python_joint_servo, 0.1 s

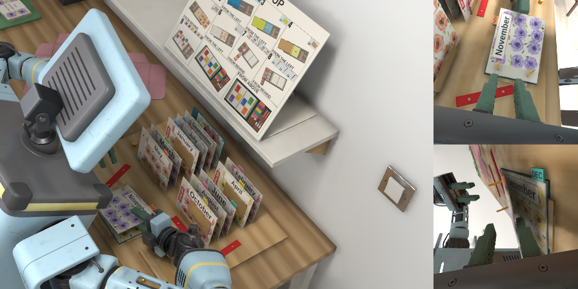R joints 125 59 -125 130 -5 25 -23, 333 -72 62, -16 94 -29, 0 -29 -96, 31. L joints 88 66 -61 141 97 -54 157, 346 118 93, 1 -73 -68, -100 -1 -1, 24. Torso joints 338. Base. Camera -156 -919 1380, 45 53 -72, 82 -56 10
right.servo_j([2.184, 1.030, -2.187, 2.264, -0.079, 0.431, -0.396])
right.gripper.move(0.031)
left.servo_j([1.539, 1.160, -1.062, 2.463, 1.691, -0.948, 2.732])
left.gripper.move(0.024)
torso.move(0.338)
base.move(0.000, 0.000, 0.000)

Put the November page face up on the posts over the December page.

right.servo_j([2.204, 1.075, -2.211, 2.259, -0.102, 0.480, -0.390])
right.gripper.move(0.064)
left.servo_j([1.539, 1.160, -1.062, 2.464, 1.690, -0.947, 2.733])
